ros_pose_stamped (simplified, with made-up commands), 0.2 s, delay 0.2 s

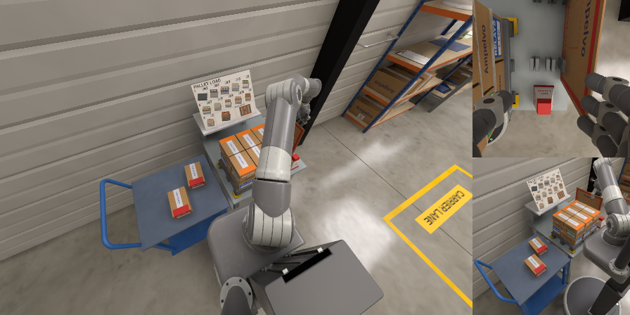R 555 -546 342, 10 -7 -99, 5 -100 7, 85, tips 0 -61 176, 30 49 178, 0 48 178, -30 47 178. Base. Camera 5 126 1079, 51 -23 -82, -42 -91 0
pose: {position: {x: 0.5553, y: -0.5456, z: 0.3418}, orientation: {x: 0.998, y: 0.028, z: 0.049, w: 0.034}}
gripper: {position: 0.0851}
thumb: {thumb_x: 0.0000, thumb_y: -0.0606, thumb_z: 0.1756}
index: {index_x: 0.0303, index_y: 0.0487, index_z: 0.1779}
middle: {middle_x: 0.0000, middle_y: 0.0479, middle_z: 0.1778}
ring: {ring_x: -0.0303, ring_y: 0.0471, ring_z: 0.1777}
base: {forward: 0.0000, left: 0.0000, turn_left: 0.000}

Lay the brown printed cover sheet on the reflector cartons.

pose: {position: {x: 0.6232, y: -0.6052, z: 0.3312}, orientation: {x: 0.989, y: 0.034, z: 0.080, w: 0.117}}
gripper: {position: 0.0518}
thumb: {thumb_x: 0.0000, thumb_y: -0.0431, thumb_z: 0.1757}
index: {index_x: 0.0303, index_y: 0.0295, index_z: 0.1779}
middle: {middle_x: 0.0000, middle_y: 0.0286, middle_z: 0.1779}
ring: {ring_x: -0.0303, ring_y: 0.0280, ring_z: 0.1778}
